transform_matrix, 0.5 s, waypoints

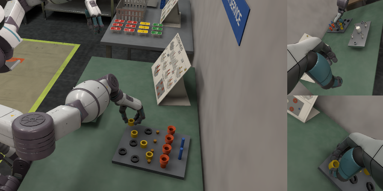R 763 75 70, 0 0 -100, 99 17 0, 22, tips 22 36 153, 34 77 155, 9 79 154. L 453 578 303, 0 0 -100, -71 71 0, 50, tips 21 -23 153, 30 -93 155, 6 -94 154. Base. Camera 888 -952 981, -6 81 -59, 99 12 6
right matrix: -0.170 0.985 -0.003 0.763 0.985 0.170 0.004 0.075 0.004 -0.002 -1.000 0.070; gripper: 0.022; thumb: 0.022 0.036 0.153; index: 0.034 0.077 0.155; middle: 0.009 0.079 0.154
left matrix: -0.708 -0.706 0.001 0.453 -0.706 0.708 0.002 0.578 -0.002 0.000 -1.000 0.303; gripper: 0.050; thumb: 0.021 -0.023 0.153; index: 0.030 -0.093 0.155; middle: 0.006 -0.094 0.154
base: 0.000 0.000 0.000

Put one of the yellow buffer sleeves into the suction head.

right matrix: -0.133 0.991 0.005 0.673 0.991 0.133 -0.002 0.100 -0.003 0.005 -1.000 0.130; gripper: 0.006; thumb: 0.023 0.053 0.148; index: 0.032 0.068 0.152; middle: 0.009 0.071 0.151
left matrix: -0.708 -0.706 0.002 0.452 -0.706 0.708 0.002 0.578 -0.003 0.000 -1.000 0.303; gripper: 0.049
